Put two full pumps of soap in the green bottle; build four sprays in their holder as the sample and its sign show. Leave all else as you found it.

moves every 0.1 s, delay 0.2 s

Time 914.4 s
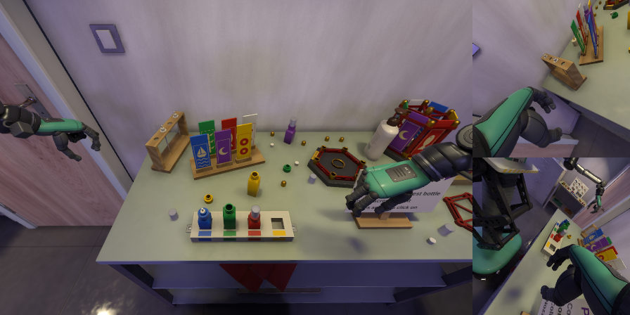C545 R579602307500600500400500497039t514520624i524574625m506573625r490540566l479539559e624536234 L382600358500600500449500414038t515480625i523426625m506427625r490460566l479461560e377561256 E500540

R553511496499495499500
R553512496499496499500
R552513496500497499500
R552514496500498499500
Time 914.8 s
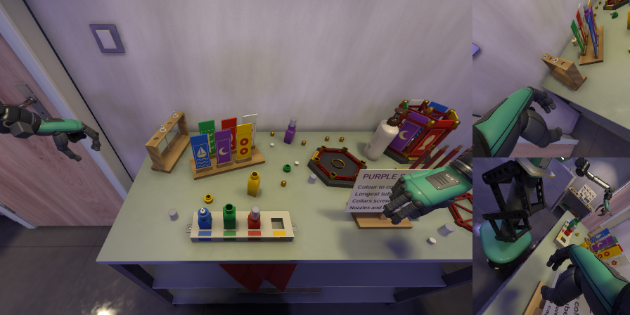C545 R602607306500600500401500488039t514520624i524574625m506573625r490540566l479539559e624536234 L382600358500600500449500414038t515480625i523426625m506427625r490460566l479461560e377561256 E500540

R552514496
R550516496500499499500
R542523497500498499500
R532529498e495510524
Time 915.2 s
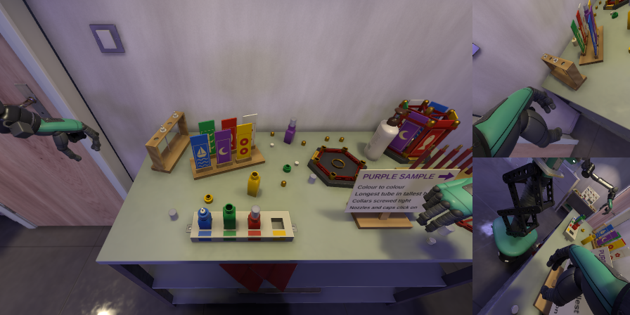C545 R624613304500600500401500486039t514520624i524574625m506573625r490540566l479539559e623539239 L382600358500600500449500414038t515480625i523426625m506427625r490460566l479461560e377561256 E500540

R518531499
R506526501
R500516499
hold
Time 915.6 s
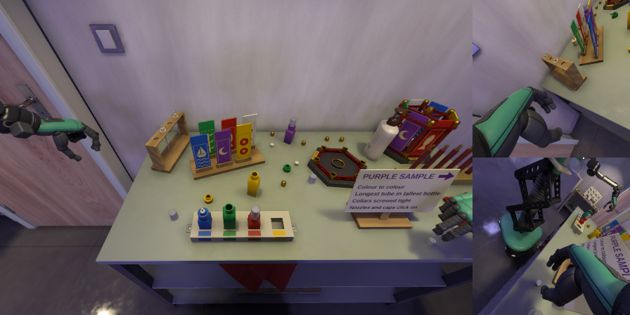C545 R636625303500600500401500484039t514520624i524574625m506573625r490540566l479539559e621543247 L382600358500600500449500414038t515480625i523426625m506427625r490460566l479461560e377561256 E500540

R500500500
hold
R500502501t501502500i500498500m500498500
R499510503t501504500i500496500m500496500
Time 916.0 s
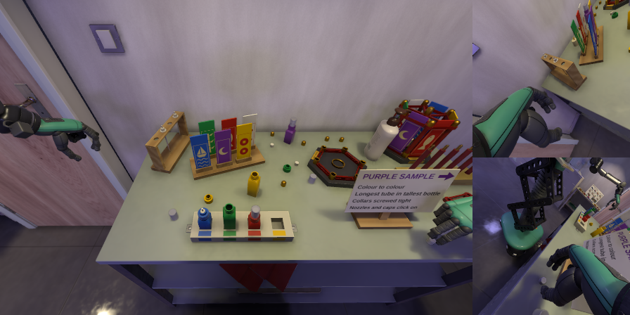C545 R636627303501600500401501484039t514520624i524574625m506573625r490540566l479539559e621544248 L382600358500600500449500414038t515480625i523426625m506427625r490460566l479461560e377561256 E500540

R499519505500499501500i500496500
R500521504t500504500i500496500m500496500
R500517502t500503500i500496500m500496500
R500510500t500503500
